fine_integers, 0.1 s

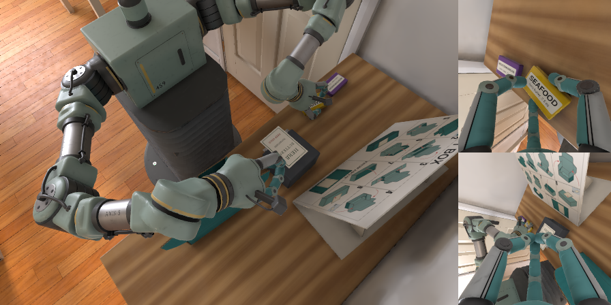R 572 -27 283, 8 83 -56, -6 -55 -83, 0, tips 0 -7 146, 6 5 147, -7 5 146. L 432 316 29, 15 65 -74, 76 -56 -33, 46, tips 0 35 146, 21 -12 143, -29 -20 146. Base. Camera 695 -210 804, -36 23 -90, 65 75 -7
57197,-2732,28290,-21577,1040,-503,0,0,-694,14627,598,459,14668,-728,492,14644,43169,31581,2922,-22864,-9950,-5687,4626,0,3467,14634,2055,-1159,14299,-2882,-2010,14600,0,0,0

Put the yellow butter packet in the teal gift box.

57190,-2740,28295,-21574,1044,-498,0,0,-334,14479,171,231,14418,-353,304,14467,43178,31596,4388,-22868,-9951,-5685,3221,0,2667,14434,2158,-1262,14401,-2282,-910,14400,2,6,2
